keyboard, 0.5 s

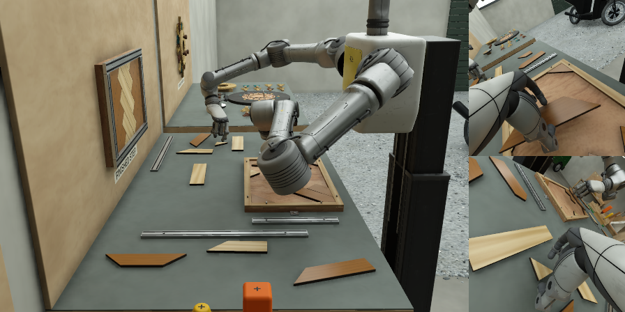R -75 553 1855, -12 99 -6, 47 0 -88, 33, tips 14 17 124, 16 85 126, 7 47 80, -11 44 71. L 157 511 1410, 20 98 -3, -16 0 -99, 26, tips 15 -20 122, 18 -77 124, 7 -48 68, -12 -47 60. Base. Camera 579, -1 32 95, 100 2 0

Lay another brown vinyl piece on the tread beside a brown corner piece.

L> d68 f10 w95 e29 x15
